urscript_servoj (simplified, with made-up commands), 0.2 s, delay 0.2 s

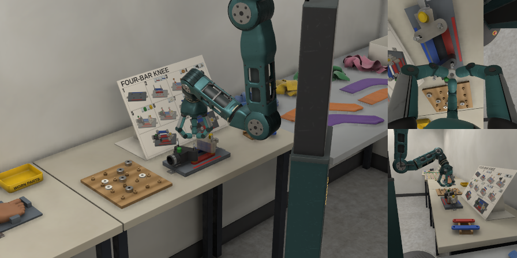R joints 20 -15 130 -32 -91 -131, 282 -136 116, -1 0 -100, -23 97 1, 17, tips 0 -17 136, 14 8 136, -15 8 136. Torso joints 811. Base. Camera -185 1736 1052, 22 -88 -42, -97 -24 -1
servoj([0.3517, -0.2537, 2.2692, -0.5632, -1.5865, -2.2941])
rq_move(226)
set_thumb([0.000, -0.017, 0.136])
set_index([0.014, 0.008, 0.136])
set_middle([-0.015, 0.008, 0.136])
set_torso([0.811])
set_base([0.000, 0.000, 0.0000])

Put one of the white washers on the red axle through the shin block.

servoj([0.3471, -0.2711, 2.2044, -0.5658, -1.5190, -2.2474])
rq_move(251)
set_thumb([0.000, -0.016, 0.135])
set_index([0.010, 0.006, 0.134])
set_middle([-0.011, 0.007, 0.134])
